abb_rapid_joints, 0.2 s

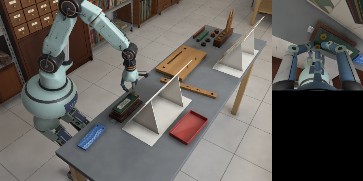R joints -9 13 114 -3 42 120, 403 68 85, 0 0 -100, -32 -95 0, 23, tips 0 -20 147, 17 10 147, -17 9 147. Torso joints 195. Base. Camera 812 -952 1004, -27 72 -64, 94 34 -1
MoveAbsJ [-9.4,13.3,114.2,-2.8,42.0,119.9], vmax, fine, tool0;
g_MoveTo 23.2;
Set_thumb [0.0,-19.9,146.8];
Set_index [17.1,9.7,146.6];
Set_middle [-16.8,9.5,146.7];
Set_torso [195.0];
Set_base [0.0,0.0,0.0];

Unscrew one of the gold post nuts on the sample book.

MoveAbsJ [-9.3,13.2,114.5,-2.6,41.6,149.1], vmax, fine, tool0;
Set_thumb [0.0,-20.2,146.9];
Set_index [17.1,9.7,146.7];
Set_middle [-16.9,9.5,146.8];
Set_base [-0.2,-0.1,0.0];
